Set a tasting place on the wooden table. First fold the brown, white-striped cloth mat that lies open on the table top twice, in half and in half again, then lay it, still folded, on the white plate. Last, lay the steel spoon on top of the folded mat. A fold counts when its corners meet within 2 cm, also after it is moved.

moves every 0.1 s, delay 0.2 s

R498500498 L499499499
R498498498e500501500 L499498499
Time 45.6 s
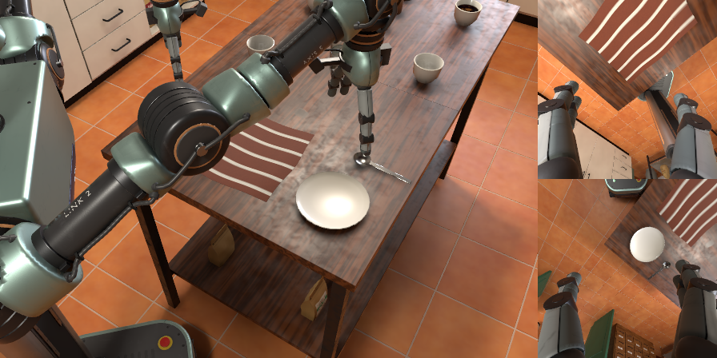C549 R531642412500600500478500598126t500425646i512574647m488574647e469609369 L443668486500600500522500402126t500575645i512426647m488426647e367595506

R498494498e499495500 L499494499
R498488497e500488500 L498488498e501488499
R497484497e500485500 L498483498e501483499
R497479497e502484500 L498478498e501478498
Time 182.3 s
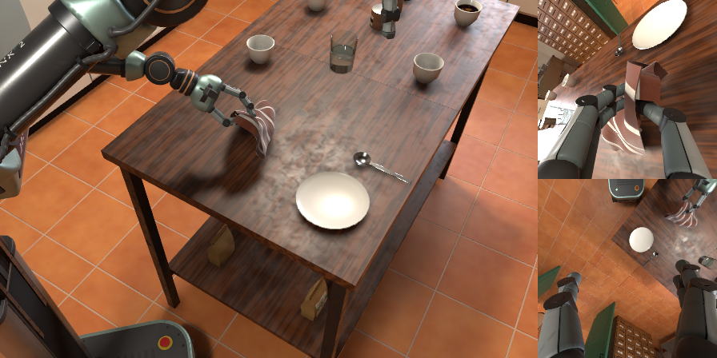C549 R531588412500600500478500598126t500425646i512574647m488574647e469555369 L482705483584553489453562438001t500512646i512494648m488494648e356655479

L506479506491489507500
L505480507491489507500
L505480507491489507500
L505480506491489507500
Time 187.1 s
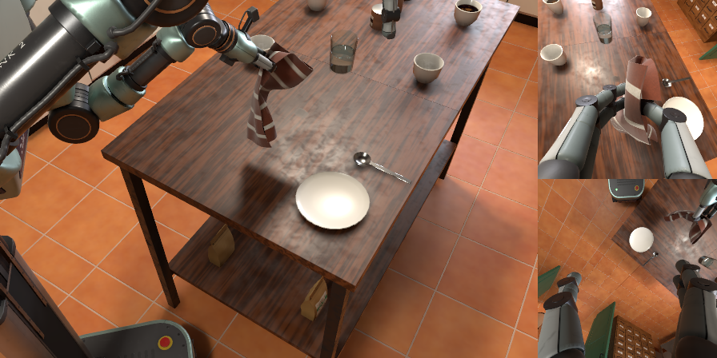C549 R531588411500600500478500598126t500425646i512574647m488574647e468555369 L495669484554572543565497424000t500512646i512494648m488494648e397667442

hold
hold
hold
hold
hold
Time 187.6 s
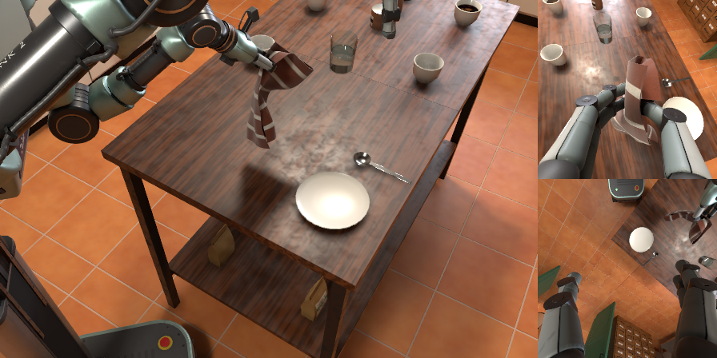C549 R531588411500600500478500598126t500425646i512574647m488574647e468555369 L495669484554572543565497424000t500512646i512494648m488494648e397667442

hold
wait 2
L493506504498499499500
L488512510497498499500
L485516515496497499500
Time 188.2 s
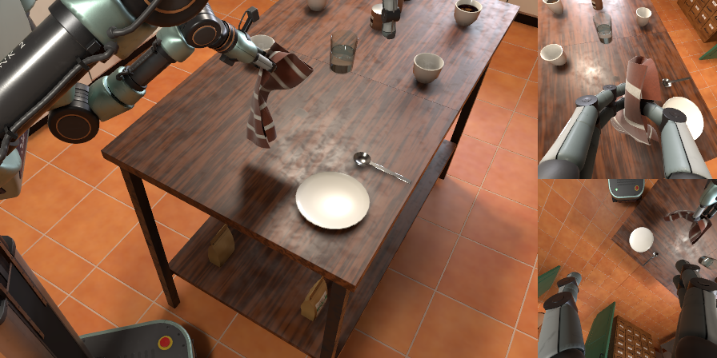C549 R531588411500600500478500598126t500425646i512574647m488574647e468555369 L495669484554572543565497424000t500512646i512494648m488494648e397667442

L484518517495497498500
L484518517495497498500
L483519516495498499500
L484518515495498499500
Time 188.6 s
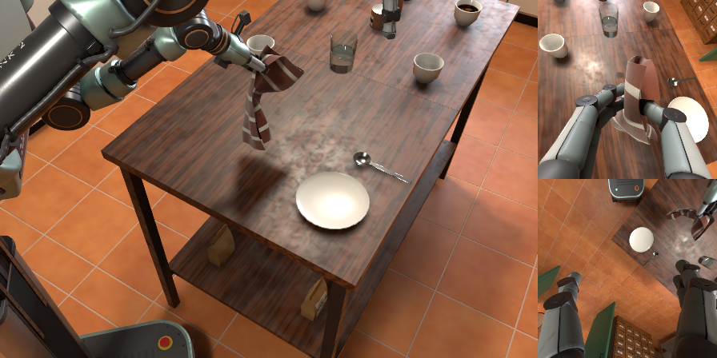C549 R531588411500600500478500598126t500425646i512574647m488574647e468555369 L490675490554574541568492427000t500512646i512494648m488494648e388668454

L484518516495498499500
L484517517494498500500
L483518518494498500500
L482518518493498500500
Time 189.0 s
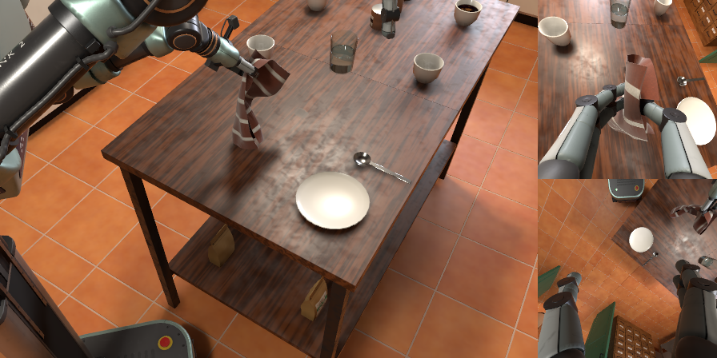C549 R531588412500600500478500598126t500425646i512574647m488574647e469555369 L483684497554576537570485430000t500512646i512494648m488494648e376663470

L482518518493498500500
L482517518494499500500
L482517518494499500500
L482517517493498501500
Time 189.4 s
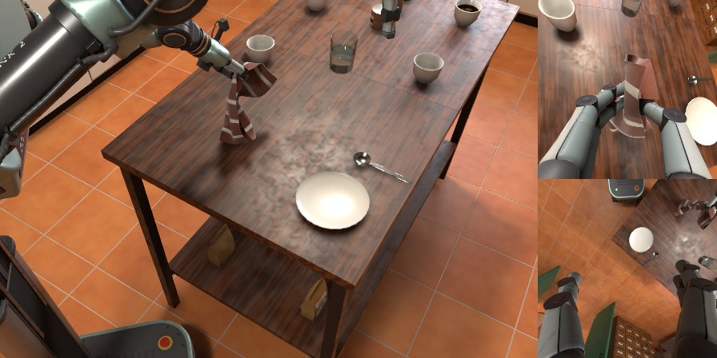C549 R531588412500600500478500598126t500425646i512574647m488574647e469555369 L476692505552579532572479434000t500512646i512494648m488494648e366654486

L482517517493498501500
L482517518494498501500
L481516518494499501500
L481516518494498501500
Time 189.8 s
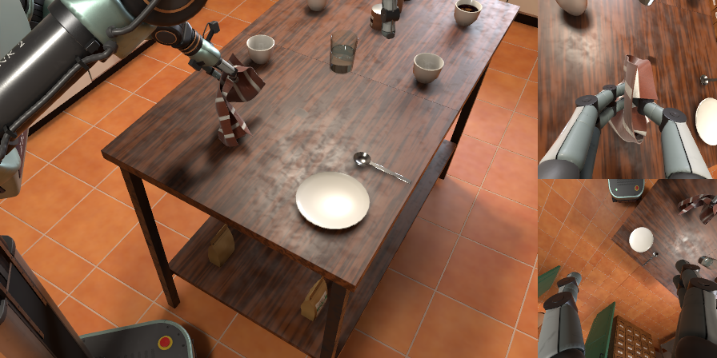C549 R531588412500600500478500598126t500425646i512574647m488574647e469555369 L469700512551582525574473438000t500512646i512494648m488494648e360643497

L481516517495498501500
L481515517495498501500
L481514516495498501500
L481514516495499501500
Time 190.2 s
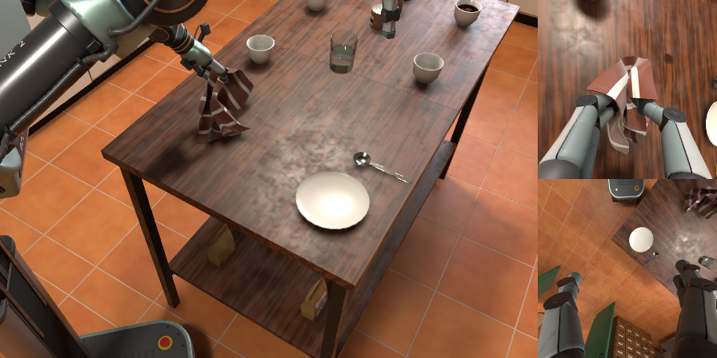C549 R531588412500600500478500598126t500425646i512574647m488574647e469555369 L462707520549585519576469442000t500512646i512494648m488494648e357633504

L481515516495499500500
L480514516496498500500
L481513516496498500500
L482512515496498500500
